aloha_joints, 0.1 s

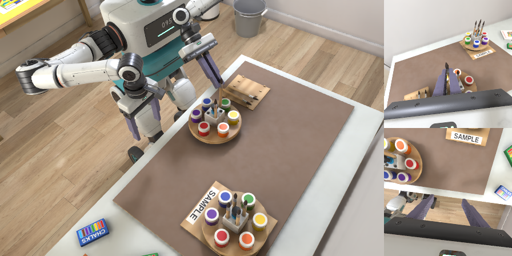R joints 136 64 -117 111 -67 98 -145, 390 -320 961, 0 0 -100, 14 -99 0, 90. L joints 123 9 -97 120 -111 86 -72, 450 -37 993, 76 -8 -64, -11 -99 -1, 9. Torso joints 246. Base. Camera 1004 -636 1790, -47 39 -79, 70 72 -6
[2.154, 0.149, -1.701, 2.094, -1.936, 1.497, -1.251, 0.07, 2.368, 1.112, -2.038, 1.930, -1.169, 1.704, -2.524, 0.70, 0.246, 0.000, 0.000, 0.000]

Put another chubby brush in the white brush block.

[2.138, 0.133, -1.733, 2.117, -2.003, 1.490, -1.211, 0.00, 2.368, 1.113, -2.038, 1.930, -1.169, 1.704, -2.524, 0.70, 0.246, 0.000, 0.000, 0.000]
